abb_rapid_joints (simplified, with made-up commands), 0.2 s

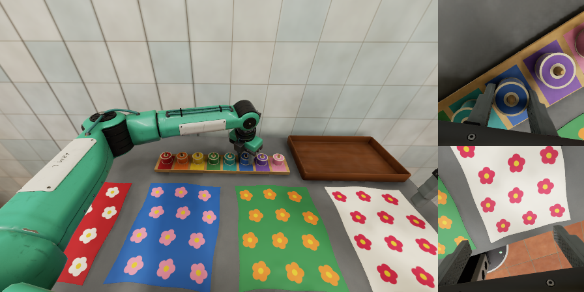R joints 140 76 -122 123 -72 98 -135, 426 -390 211, 0 0 -100, 0 -100 0, 110. L joints 86 19 -89 84 79 -81 33, 667 19 39, 17 -8 -98, -53 -85 -2, 42. Torso joints 522. Base. Head 11 39. Camera 139 15 524, 76 16 -63, 20 -98 0
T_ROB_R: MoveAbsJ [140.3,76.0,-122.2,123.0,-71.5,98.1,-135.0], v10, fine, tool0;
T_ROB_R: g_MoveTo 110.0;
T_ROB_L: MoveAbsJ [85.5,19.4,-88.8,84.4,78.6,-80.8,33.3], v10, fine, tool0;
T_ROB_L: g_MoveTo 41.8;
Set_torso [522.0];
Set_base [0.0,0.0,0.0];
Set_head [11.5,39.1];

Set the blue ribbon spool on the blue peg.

T_ROB_L: MoveAbsJ [85.5,19.3,-88.9,84.4,78.5,-80.8,33.4], v10, fine, tool0;
T_ROB_L: g_MoveTo 56.1;
Set_base [0.0,-0.2,0.0];
